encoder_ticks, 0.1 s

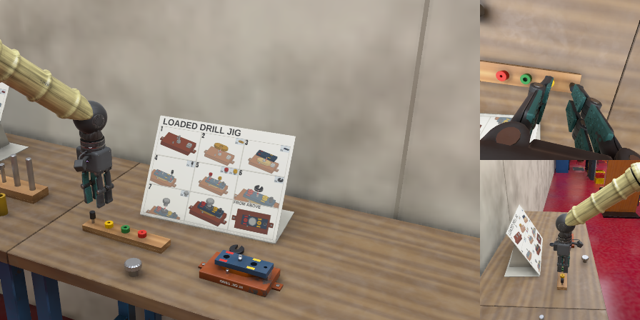R joints 145 -14 -26 108 34 -48 -12, 697 -341 111, 0 -1 -100, 46 89 -1, 34. Torso joints 550. Base. Camera -683 -875 875, 91 10 -41, 11 -99 2
3696,1887,1749,3280,2440,1496,1913,34,550,0,0,2048

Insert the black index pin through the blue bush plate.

3697,1890,1786,3274,2426,1510,2047,34,550,0,0,2048
